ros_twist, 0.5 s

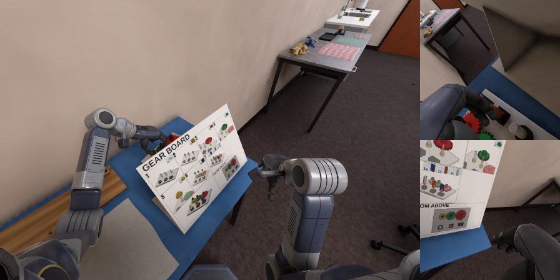R 387 -182 1010, 0 0 -100, 100 0 0, 96, tips 15 -12 123, 21 106 124, 4 106 125, -13 107 122, -28 104 102. L 555 224 963, 1 -7 -100, -57 82 -6, 38, tips 15 -20 124, 24 -73 125, 7 -73 125, -10 -40 66, -22 -39 59. Base. Head 0 46. Camera 114 1 1477, 70 0 -72, 0 -100 0

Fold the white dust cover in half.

right_twist: {linear: {x: 0.000, y: 0.000, z: 0.000}, angular: {x: 0.00, y: 0.00, z: 0.00}}
right_gripper: {position: 0.096}
right_thumb: {thumb_x: 0.000, thumb_y: 0.000, thumb_z: 0.000}
right_index: {index_x: 0.000, index_y: 0.000, index_z: 0.000}
right_middle: {middle_x: 0.000, middle_y: 0.000, middle_z: 0.000}
right_ring: {ring_x: 0.000, ring_y: 0.000, ring_z: 0.000}
right_little: {little_x: 0.000, little_y: 0.000, little_z: 0.000}
left_twist: {linear: {x: 0.000, y: -0.001, z: 0.000}, angular: {x: 0.00, y: 0.00, z: 0.00}}
left_gripper: {position: 0.037}
left_thumb: {thumb_x: 0.000, thumb_y: 0.000, thumb_z: 0.000}
left_index: {index_x: 0.000, index_y: 0.000, index_z: 0.000}
left_middle: {middle_x: 0.000, middle_y: 0.000, middle_z: 0.000}
left_ring: {ring_x: 0.000, ring_y: 0.000, ring_z: 0.000}
left_little: {little_x: 0.000, little_y: 0.000, little_z: 0.000}
cmd_vel: {linear: {x: -0.035, y: 0.013}, angular: {z: 0.180}}
head: {pan: 0.00, tilt: 0.00}
